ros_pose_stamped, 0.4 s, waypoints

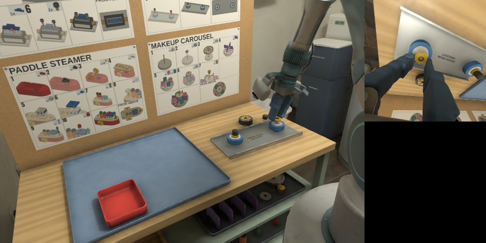R 504 -379 66, 21 12 -97, 13 98 15, 25. Camera -20 404 528, 73 -51 -46, -60 -80 -8
pose: {position: {x: 0.5041, y: -0.3788, z: 0.0660}, orientation: {x: 0.072, y: 0.990, z: 0.067, w: 0.101}}
gripper: {position: 0.0255}

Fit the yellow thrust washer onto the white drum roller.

pose: {position: {x: 0.5036, y: -0.3789, z: 0.0553}, orientation: {x: 0.072, y: 0.990, z: 0.066, w: 0.101}}
gripper: {position: 0.0164}
